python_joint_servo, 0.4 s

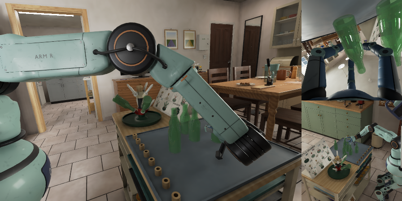R joints 39 74 57 -85 -78 3, 633 -261 89, 76 62 -21, -28 60 75, 51, tips 0 -32 146, 32 19 147, -28 14 146. Torso joints 232. Base. Camera 70 -529 344, 59 77 -23, 78 -62 -6
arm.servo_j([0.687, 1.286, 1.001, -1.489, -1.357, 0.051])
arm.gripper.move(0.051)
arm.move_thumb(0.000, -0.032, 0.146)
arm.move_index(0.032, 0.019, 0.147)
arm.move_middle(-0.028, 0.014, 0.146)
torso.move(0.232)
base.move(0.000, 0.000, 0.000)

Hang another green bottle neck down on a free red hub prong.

arm.servo_j([0.689, 1.192, 1.101, -1.459, -1.365, 0.065])
arm.gripper.move(0.033)
arm.move_thumb(0.000, -0.021, 0.143)
arm.move_index(0.015, 0.007, 0.141)
arm.move_middle(-0.014, 0.012, 0.142)
